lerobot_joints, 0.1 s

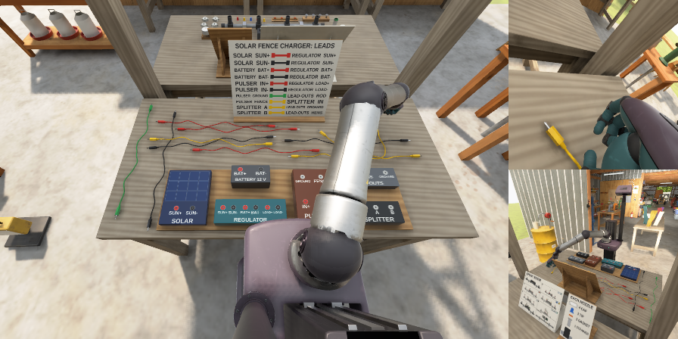R joints 19 78 -37 49 46 27 -7, 681 -420 904, 0 0 -100, 70 -72 0, 13, tips 17 27 106, 17 66 108, 7 44 74, -10 40 66, -22 40 59. Torso joints 776. Base. Head 0 62. Camera 8 152 1643, 47 0 -88, 0 -100 0
{"j1.pos": 18.8, "j2.pos": 77.6, "j3.pos": -37.4, "j4.pos": 48.6, "j5.pos": 46.3, "j6.pos": 27.0, "j7.pos": -7.2, "grip.pos": 13, "thumb_x.pos": 17.3, "thumb_y.pos": 27.3, "thumb_z.pos": 106.5, "index_x.pos": 17.3, "index_y.pos": 66.2, "index_z.pos": 107.7, "middle_x.pos": 6.6, "middle_y.pos": 43.6, "middle_z.pos": 74.4, "ring_x.pos": -10.1, "ring_y.pos": 40.0, "ring_z.pos": 65.8, "little_x.pos": -21.8, "little_y.pos": 39.5, "little_z.pos": 59.1, "t1.pos": 776.0, "forward.pos": 0.0, "left.pos": 0.0, "turn_left.pos": 0.0, "pan.pos": 0.0, "tilt.pos": 61.9}

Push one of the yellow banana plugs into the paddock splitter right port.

{"j1.pos": 17.9, "j2.pos": 78.5, "j3.pos": -38.8, "j4.pos": 48.0, "j5.pos": 46.0, "j6.pos": 27.4, "j7.pos": -4.6, "grip.pos": 14, "thumb_x.pos": 17.3, "thumb_y.pos": 26.8, "thumb_z.pos": 107.1, "index_x.pos": 17.9, "index_y.pos": 67.1, "index_z.pos": 107.8, "middle_x.pos": 6.6, "middle_y.pos": 43.6, "middle_z.pos": 74.5, "ring_x.pos": -10.2, "ring_y.pos": 40.0, "ring_z.pos": 65.9, "little_x.pos": -21.3, "little_y.pos": 39.5, "little_z.pos": 58.4, "t1.pos": 776.0, "forward.pos": 0.0, "left.pos": 0.0, "turn_left.pos": 0.0, "pan.pos": 0.0, "tilt.pos": 61.9}
